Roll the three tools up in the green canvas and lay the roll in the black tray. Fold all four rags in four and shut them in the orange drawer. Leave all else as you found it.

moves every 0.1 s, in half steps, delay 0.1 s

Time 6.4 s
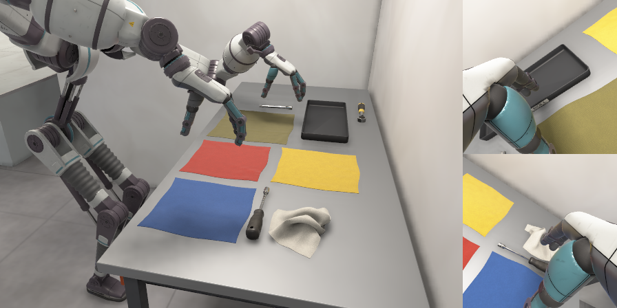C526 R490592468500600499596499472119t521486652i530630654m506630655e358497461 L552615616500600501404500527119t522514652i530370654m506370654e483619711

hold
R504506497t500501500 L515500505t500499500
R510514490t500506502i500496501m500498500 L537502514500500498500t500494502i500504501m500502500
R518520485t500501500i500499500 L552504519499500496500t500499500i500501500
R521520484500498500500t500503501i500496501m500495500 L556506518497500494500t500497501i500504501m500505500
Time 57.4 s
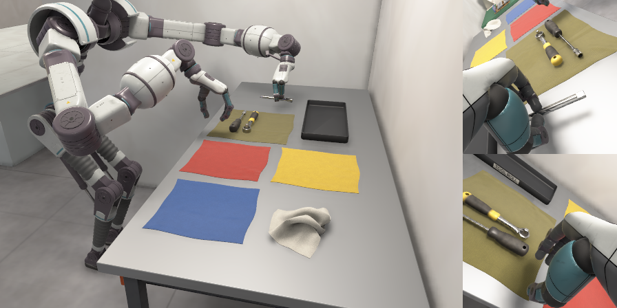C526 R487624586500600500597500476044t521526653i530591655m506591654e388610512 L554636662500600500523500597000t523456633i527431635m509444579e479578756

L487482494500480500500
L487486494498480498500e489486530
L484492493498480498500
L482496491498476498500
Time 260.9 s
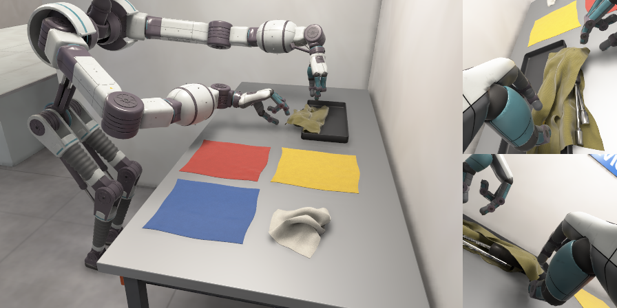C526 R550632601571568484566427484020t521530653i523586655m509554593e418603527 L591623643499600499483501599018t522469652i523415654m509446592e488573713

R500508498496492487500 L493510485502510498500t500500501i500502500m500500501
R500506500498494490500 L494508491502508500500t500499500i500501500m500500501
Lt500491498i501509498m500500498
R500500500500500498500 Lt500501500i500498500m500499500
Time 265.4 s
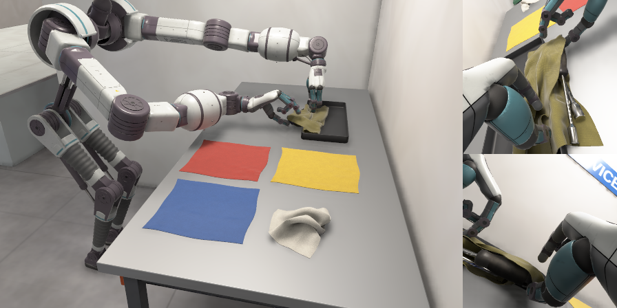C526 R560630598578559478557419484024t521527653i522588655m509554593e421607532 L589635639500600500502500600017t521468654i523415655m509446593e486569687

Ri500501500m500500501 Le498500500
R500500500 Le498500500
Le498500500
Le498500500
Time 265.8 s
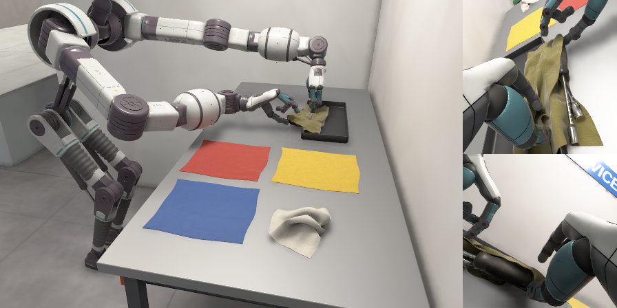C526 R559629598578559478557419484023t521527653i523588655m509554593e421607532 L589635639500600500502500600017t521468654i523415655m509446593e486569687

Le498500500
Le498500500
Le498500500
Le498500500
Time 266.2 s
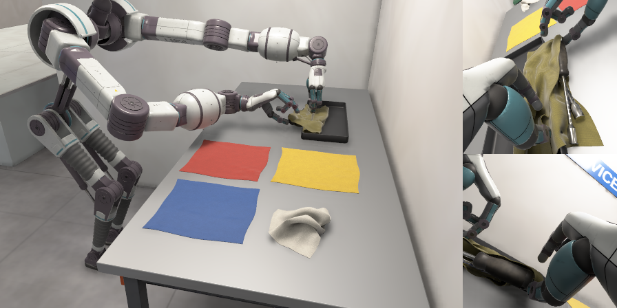C526 R559629598578559478557419484023t521527653i523588655m509554593e421607532 L589635639500600500502500600017t521468654i523415655m509446593e486569687

Le498500500
hold
hold
hold
R502500500501500506500t500501500i500499500 Lt500499500i500501500
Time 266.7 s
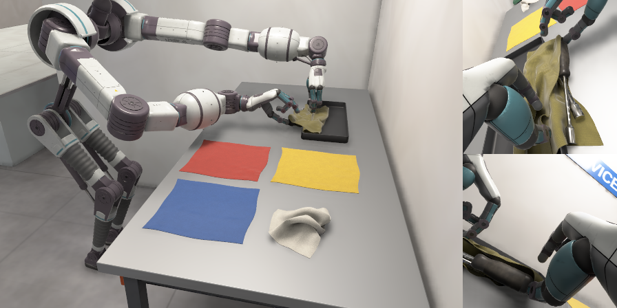C526 R559629598578559478557419484023t521527653i523588655m509554593e421607532 L589635639500600500502500600017t521468654i523415655m509446593e486569687

R502500498502500512500t500505499i500495499m500500499 Lt500498500i500502500
R502498498504500513500t501512498i502488498m500500496 Lt500495499i500504499
R502500498504500513500t501518496i502482496 Lt501491498i501508498m500500497
R502500498504500513500t502523493i503478493m500500496 Lt501486497i502513497m500501496e499496492
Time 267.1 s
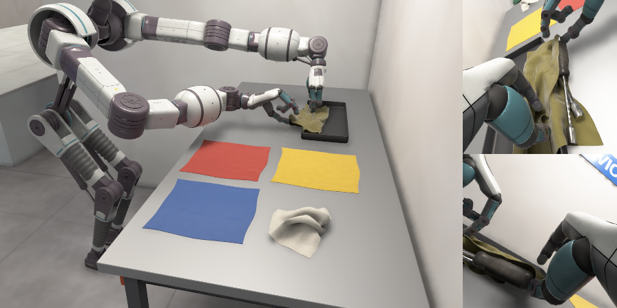C526 R559630598573565480562424482012t522535652i524580653m509554590e421605531 L589635640500600500502500600012t521465653i523418654m509446593e486569688

R502500498503500514500t501516496i502486496m500500496 Lt501486497i502513497m500500496
R500502500505500515500t500502501i500499501m500500496 Lt499505502i499494502m500500503
R502500500504500513500t500501501i500500501m500500496 Lt499508503i499493503
R500500500502500512500t500502500i500498500m500500496 Lt499508502m500500503
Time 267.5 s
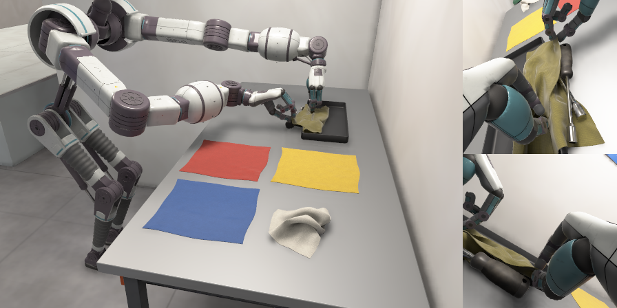C526 R559630597566573482570431480000t522547650i525568651m509555586e422603531 L589635639500600500502500600001t522457652i524425654m509446591e486569687

R500502500502500510500t500500501i500499501m500500496e506484499 Lt500501500
R500504500503500508500t500498501i500502501m500500496e506486499 Li500501500e498500498
R500504500503500508500t500500501i500500501 Lt500498500i500502500
R498502500501500508500m500501498 Lt500497499i500503499
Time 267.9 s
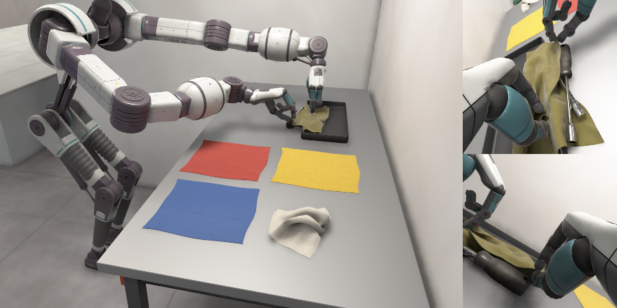C526 R559631597562577483574436479000t522546651i525569652m509555580e423600530 L589635640500600500502500600006t521461653i524422655m509446593e486569687

R498500500501500508500t500502500i500498500 Lt501493498i501507498m500500498
R498502502501500508500t500508498i501492498m500501500 Lt500501500i500501500m500499500
R498502500501500506500t501510497i502490497 Lt501496499i501505499m500500499
R498502500501500504500t501513495i502487495 Lt499504501i499497501m500500501
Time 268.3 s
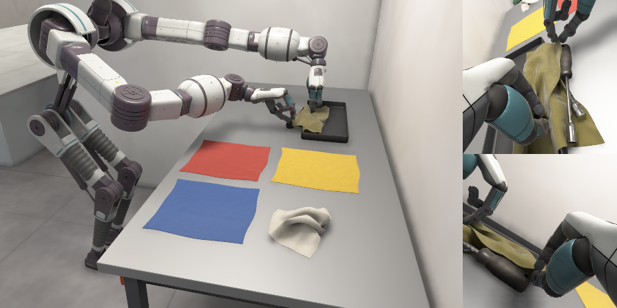C526 R559631598557580484577440478000t522548651i525567653m509556579e424599530 L589635639500600500502500600001t522457652i524426654m509446592e486569687

Rt502517494i503484494 Lt500499501i500501501
R498502500t502521492i503480491m500500499 Lt499499501i500501501
Rt503525490i504477489 Lt500497500i501504500
R498502500t503527488i505474487 Lt500496500i501505500
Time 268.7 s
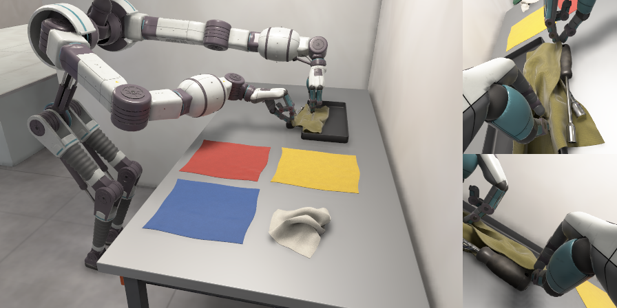C526 R558632598557581484578441478000t522549651i525566653m509556579e424598530 L589635639500600500502500600000t521456653i524428655m509446592e486569687

Rt503528488 Lt500496500i500505500
Ri505474487 Li500505500
Ri505473487 Lt500496500i501505499
Rt505527488 Lt500496500i501505499
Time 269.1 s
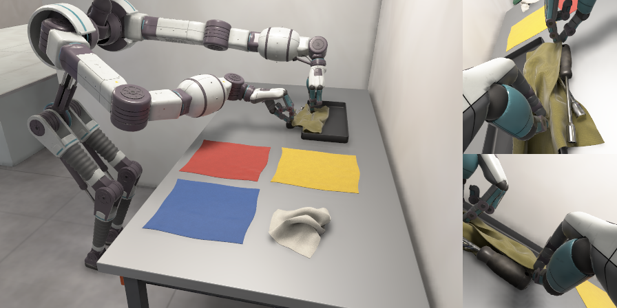C526 R558632597557581484578441478000t520551651i525566653m509556579e424598530 L589635639500600500502500600000t522453653i525433655m509446592e486569687

Lt500496500i501504499
Rt505528487i505472486 Lt500495500
Lt500494500i500504499
Lt501492498i501505499
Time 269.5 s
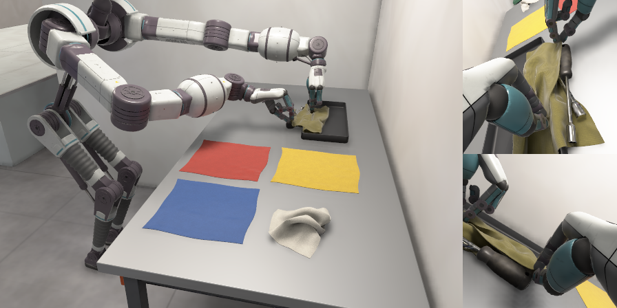C526 R558632598557581484578441478000t521550651i526565653m509556579e424598530 L589635639500600500502500600000t521451654i525435655m509446592e486569687

Lt502479492i503520493m500500497
Ri504472486 Lt504467485i506533485m500501496
Lt505463482i507536481m500500496
Lt506462482i507535481m500500496
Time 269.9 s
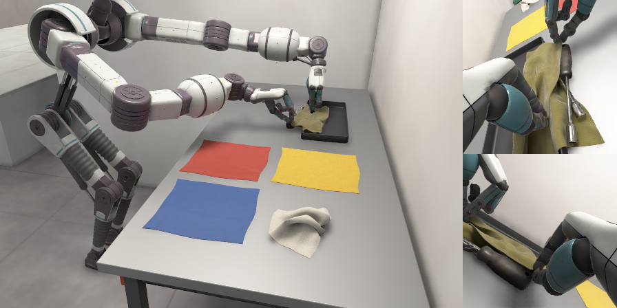C526 R558632598557581484578441478000t521550651i526565653m509556579e424598530 L589635639500600500502500600000t520449654i525437655m509446589e486569687

Rt505529487 Lm500500496
Lt506463483m500500496
Lm500500496
L502498500m500500496
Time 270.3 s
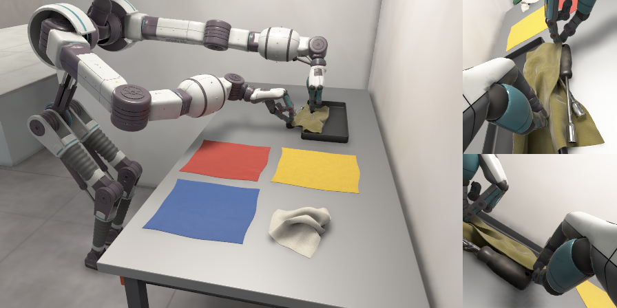C526 R558632598557581484578441478000t521550651i526565653m509556579e424598530 L589635639500600500502500600000t519448653i526436655m509446584e486569687

R502494500502500502500 L504494499500496500500i507536481m500500496e506520546
R506486499503498506500 L502490500500492500500m500499497e509538584
R510482500501498508500 L498486502500490500500
R510482500501498506500 L498486502498490500500m500498499
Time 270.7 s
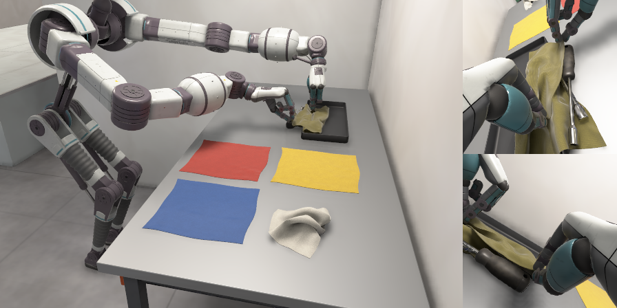C526 R559630597555582485579443478000t521550651i526565653m509556579e424597530 L589634639500600501499499600000t519447653i525436655m509445580e487573696

R510484498501498506500 L500484500498490500500m500499499
R509484494501498508500 L502486500498490500500
R511482496501498508500 L502486498498490500500
R510482498503498506500 L500486500498490500500t503496498i501505498m500501504
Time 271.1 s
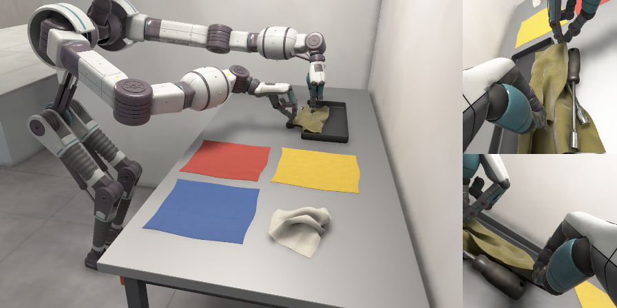C526 R561627597551585486583448479000t521550651i526565653m509556579e426594530 L589630639500600500491500600000t519447653i525436655m509444579e488576705

R510482500503498506500 L500486500500492500500m500501507
R510484498501498508500 L500486502500492500500t503491497i502510497m500501507
R509482496501498508500t505529487e511476502 L502484498500490500500t504474489i504526489m500499498
R509484496501498506500e508476501 L502486500500490500500t503480492i503520492m500500496
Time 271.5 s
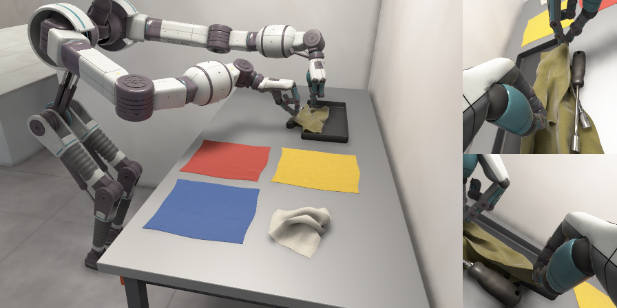C526 R563624597547588488585452479000t521550651i526565653m509556579e428591531 L589628639500600500485500599000t520449653i526435655m509446585e488577710

R510482498503498506500 L500484500500490498500t502495498i500504498
R508486499503498506500t505529487i505471485 L500486500498492498500t502497499i500503499m500500497
R506488499501498504500 L500492500498494500500t502498499i501502500m500499499
Lm500500502
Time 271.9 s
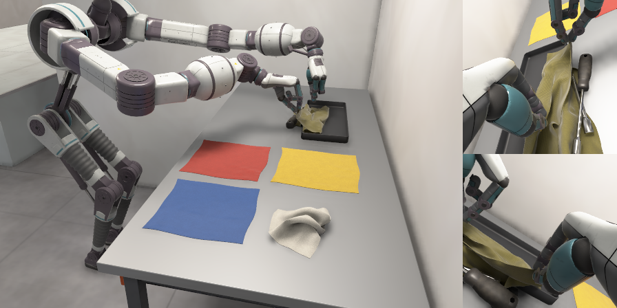C526 R564621596543590490587456480000t520551651i526565654m509556579e429587531 L589625639500600500478500598000t519449653i525434655m509445580e488577715

Li501503499m500500504
R500504500t506529487 Lt501498499i500500499m500501505
Lt501499499i500498500m500501505
Lm500501506
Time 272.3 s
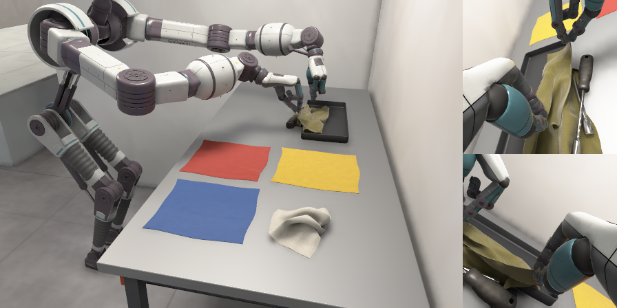C526 R565620596543590490588456480000t519551651i525565654m509556579e429586531 L589625639500600500478500597000t520452653i526437655m509446584e488577715

L500500502
R500502500 Lt501496499i500498501
hold
Li500499500m500499499
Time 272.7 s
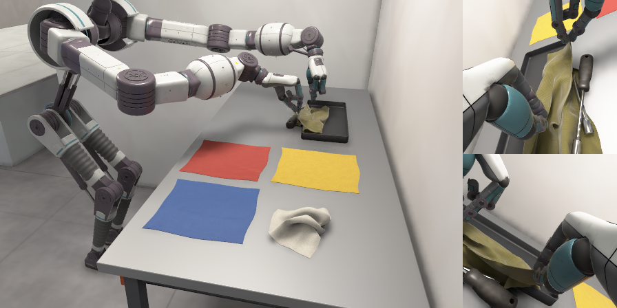C526 R565621596543590490588456480000t519552651i525565654m509556579e430586531 L589625639500600500478500597000t520452653i527435655m509446589e488577715

Lt501496499i500501499m500499498
Li500502499m500500497
R504494499500500502500 L501498504500496500500t501498499i501501500m500500499
R509488496501500506500 L503496508500490500500t501502500i500498501m500500502
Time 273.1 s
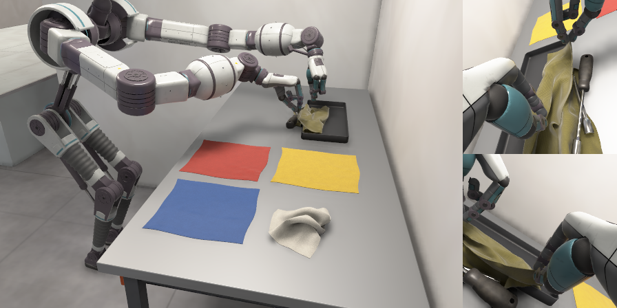C526 R565621596543590490588456480000t519552651i525565654m509556579e430586531 L589625639500600500477500597000t520450652i526434655m509446587e488577715

R515482495501498508500 L504494511500484500500t500506500i499494500m500500505
R517482493502498510500 L504494511500480500500t500508500i498491500m500500505
R517482493502498510500 L504494511500480500500t500505501i498495500
R517482493501498508500 L506492511500482500500t501505501i499495500
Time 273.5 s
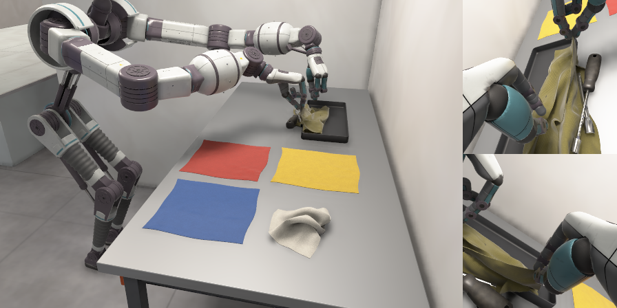C526 R567617595537592492590462481000t519552651i525565654m509556579e432583532 L590623641500600500466500594000t520456652i525427656m509446592e488578720

R519484492501498508500 L504492511500482500500i499497500
R519484492503500508500 L504492511500482500500t501504500i499496499
R519484492503500508500e514476510 L504494511498482500500t500502500i499498500
R519488490502498510500 L504494511498482500500t500503500i499497500
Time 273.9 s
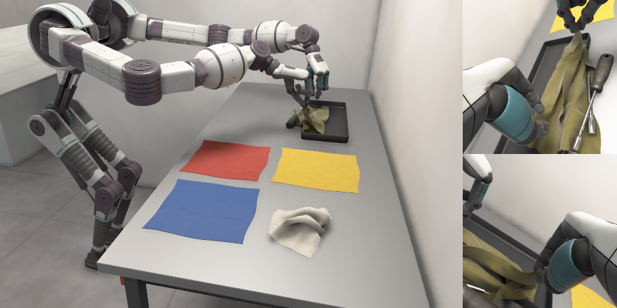C526 R571614594532594493592467481000t516553651i526564653m509556579e434579534 L591622644500600500454500589006t521461653i524423655m509446593e487578725

R521488490502498510500 L506494511500480498500
R521490492501498508500 L506492511500480498500t500504500i499497499
R521494490501498508500t512526489i505473486 L506494511500482500500t501502500
R520492488501498508500 L506494513500482500500t500504500i499496500
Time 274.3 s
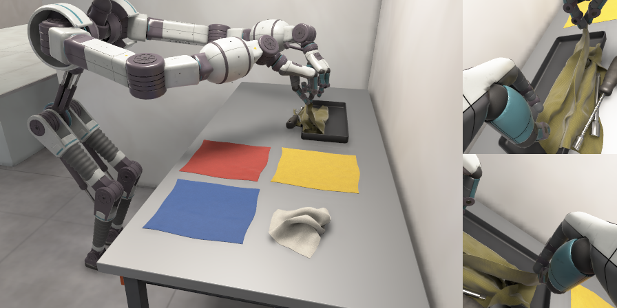C526 R575612592526596495595473482000t512555649i526563653m509556579e437575537 L592620646500600500442500581010t521464653i523421655m509446593e486578730

R521492490501496508500 L504492511500482500500t500502500
R519492492501496508500i505472485 L504492511500482500500t500504500i499496500
R521492490501496508500 L504492511500482500500
R521494490501496506500 L504494511500480500500t500504500i499496500
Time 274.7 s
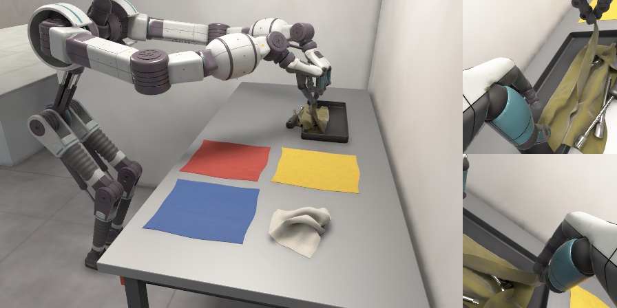C526 R579611590520598497597480484000t512556650i526562653m509556579e440573541 L593619649500600500432500573016t521467653i523416655m509446593e486578734

R523496490501496506500 L504494511500480500500t500502500i500498500
R523496490501496508500 L504494511500482500500t500504500i499496500
R522494488501496508500 L506492511500482500500t501502500i500498500
R523496490501496506500e518480523 L506492511500482500500t500505500i499495500
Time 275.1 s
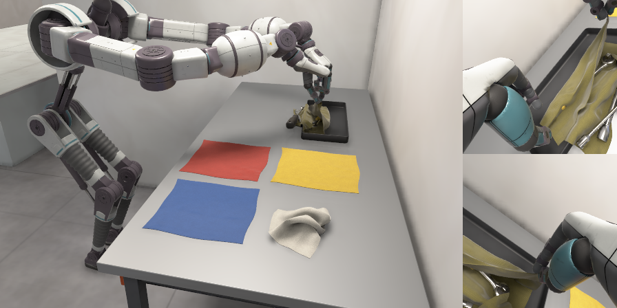C526 R583610588514599498598485487000t512556650i526562653m509556579e444571545 L594618651500600500422500563022t521471653i522413655m509446593e486577737

R523496490501496506500e519480525 L504492511500482500500t500502500i500498500
R522496488499496508500e518490531 L504494511502480500500t500505500i499496500
R517498493e515496526 L504494509500484500500
R509500496500500502500
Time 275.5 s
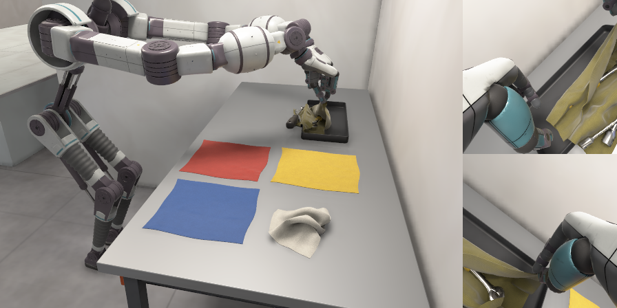C526 R587609586509600499599491490000t512556650i526562653m509556579e447568551 L595616653500600500414500551028t521475653i522409655m509446593e485576738

Li500499500
hold
hold
hold
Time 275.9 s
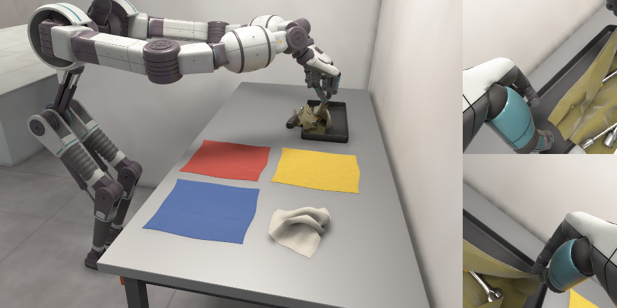C526 R588609586509600499599491490000t512556650i526562653m509556579e448568552 L595616654500600499413500550030t521477653i522407655m509446593e485575739

hold
hold
hold
hold
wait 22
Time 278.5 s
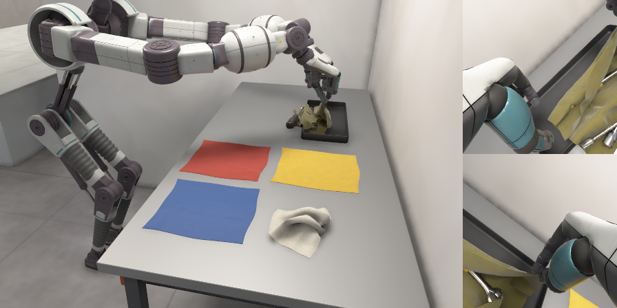C526 R588609586509600499599491490000t512556650i526562653m509556579e448568552 L595616654500600500414500550030t521477653i522407655m509446593e485575739

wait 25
R495494497500496500500
R493490493500494498500
R490486492500494498500
R491486494500494498500
R491484494500494498500
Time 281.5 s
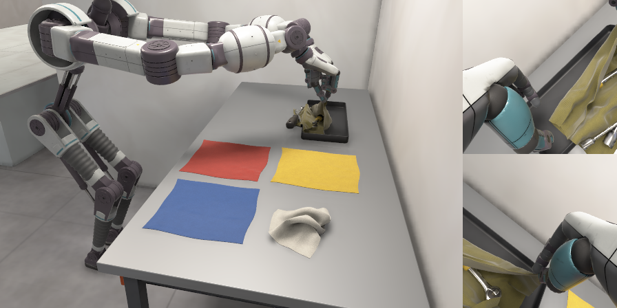C526 R587608585510600499599490493000t512556650i526562653m509556579e447568550 L595616654500600499414500550030t521477653i522407655m509446593e485575739

R491486494502492498500
R491486494502492498500
R491488494500492500500
R491486494500494498500
